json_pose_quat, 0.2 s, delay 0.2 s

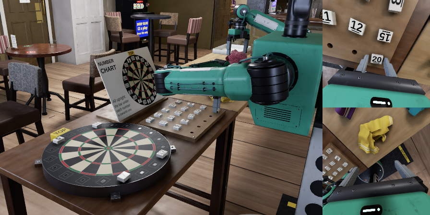R 394 -481 258, -1 0 -100, -48 -88 0, 110. L 386 -214 18, 0 0 -100, 11 -99 0, 46. Base. Camera -64 1085 545, 47 -80 -37, -86 -52 2
{"right": {"position": [0.394, -0.481, 0.258], "rotation": [0.001, -0.969, 0.247, 0.003], "gripper": 0.110}, "left": {"position": [0.386, -0.214, 0.018], "rotation": [0.001, -0.998, -0.056, -0.002], "gripper": 0.046}, "base": [0.000, 0.000, 0.000]}

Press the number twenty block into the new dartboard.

{"right": {"position": [0.394, -0.481, 0.257]}, "left": {"position": [0.385, -0.214, 0.017], "rotation": [0.001, -0.998, -0.060, -0.001], "gripper": 0.006}}
